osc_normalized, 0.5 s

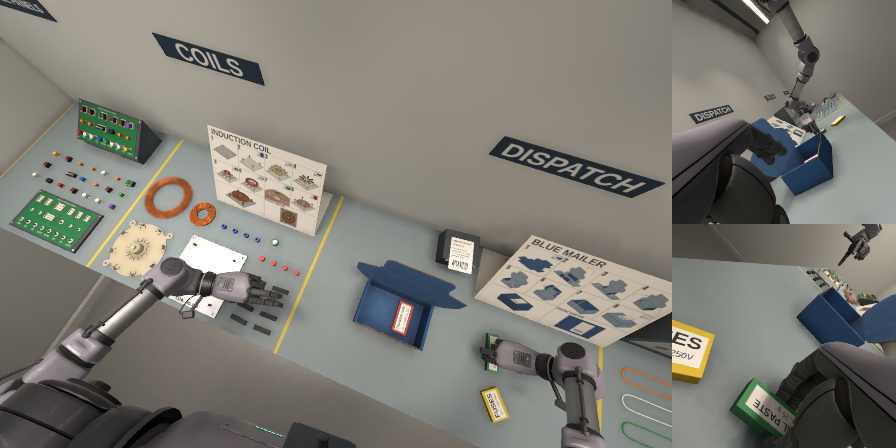R 265 -487 877, 9 0 -100, -5 100 0, 31, tips 15 23 124, 22 69 125, 5 69 125, -12 41 58, -27 38 54. L 219 236 1023, 9 -55 -83, -15 82 -56, 96, tips 15 12 123, 26 -105 124, 5 -106 125, -11 -40 66, -27 -37 60. Base. Camera 214 16 1788, 35 10 -93, 28 -96 0

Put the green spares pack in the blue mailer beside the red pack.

[-0.003, 0.052, 0.437, 0.005, 0.005, -0.013, 0.67, 0.000, 0.000, 0.000, 0.000, 0.000, 0.000, 0.000, 0.000, 0.000, -0.001, 0.005, -0.010, 0.000, 0.000, 0.000, 0.000, 0.000, 0.000, 0.000, 0.000, 0.000, -1.00, 0.000, 0.000, 0.000, 0.000, 0.000, 0.000, 0.000, 0.000, 0.000, 0.000, 0.000, 0.000, 0.000, 0.000, 0.000, 0.000, 0.000, 0.000]
